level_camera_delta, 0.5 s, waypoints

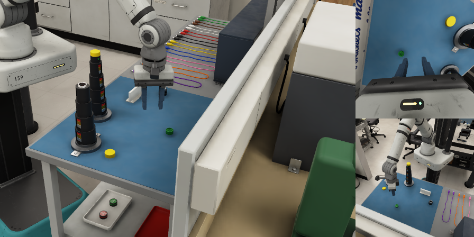R -38 618 1076, 0 100 -1, -99 0 -16, 37. Base. Camera 732, 3 52 85, 100 -6 0

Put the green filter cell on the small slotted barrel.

R556577519500434501500 B500500500
